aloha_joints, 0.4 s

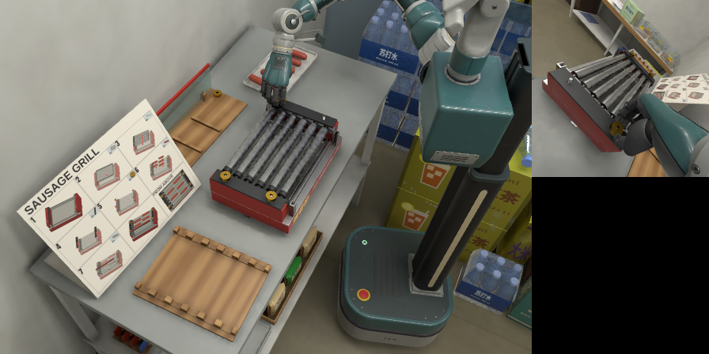R joints 114 61 -123 106 -51 51 122, 477 -162 129, 0 0 -100, 11 99 0, 17, tips 9 31 123, 22 64 125, 4 62 124, -13 61 121, -28 62 109. Torso joints 623. Base. Camera 382 954 1196, 8 -61 -79, -99 -13 1
[1.982, 1.057, -2.149, 1.852, -0.889, 0.885, 2.137, 0.17, 0.009, 0.031, 0.123, 0.022, 0.064, 0.125, 0.004, 0.062, 0.124, -0.013, 0.061, 0.121, -0.028, 0.062, 0.109, 0.623, 0.000, 0.000, 0.000]

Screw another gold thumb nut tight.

[1.999, 1.070, -2.166, 1.878, -0.918, 0.848, 2.200, 0.02, 0.026, 0.054, 0.114, 0.020, 0.050, 0.120, 0.004, 0.059, 0.123, -0.013, 0.061, 0.121, -0.028, 0.062, 0.109, 0.623, 0.000, 0.000, 0.000]
